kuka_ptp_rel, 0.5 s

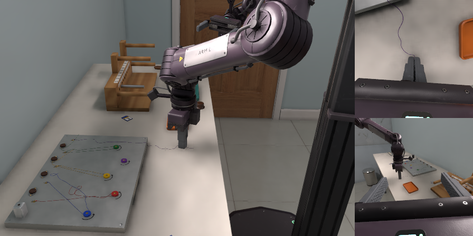R joints 12 76 -76 92 18 63 -143, 327 -234 1039, 25 96 -7, 96 -25 10, 110. L joints 6 33 -44 85 -50 -54 -94, 326 174 812, 0 0 -100, -9 -100 0, 1. Torso joints 945. Base. Camera 113 944 1327, 25 -84 -48, -96 -29 0

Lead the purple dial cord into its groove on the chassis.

R: PTP_REL {A1 -0.04, A2 -0.01, A3 -0.02, A4 0.01, A5 0.03, A6 -0.01, A7 -0.06}
L: PTP_REL {A1 -9.02, A2 5.96, A3 4.74, A4 15.20, A5 -3.55, A6 -4.73, A7 8.52}
L: GRIP(4.7)
